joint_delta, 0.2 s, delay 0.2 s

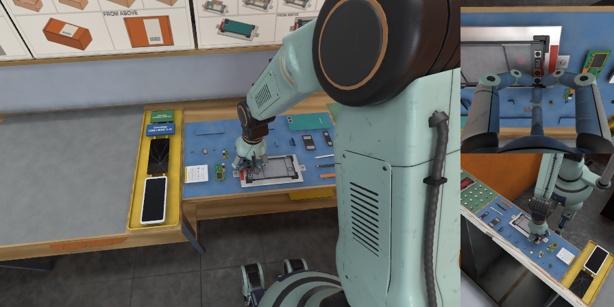R joints -14 26 117 -4 28 -42, 395 104 848, 0 0 -100, 51 86 0, 16, tips 0 -16 133, 14 7 132, -15 8 133. Torso joints 254. Base. Camera 42 203 1488, 53 -6 -85, -10 -99 0

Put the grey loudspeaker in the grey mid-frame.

R499480499502521498501t500500500i500500500m501500500
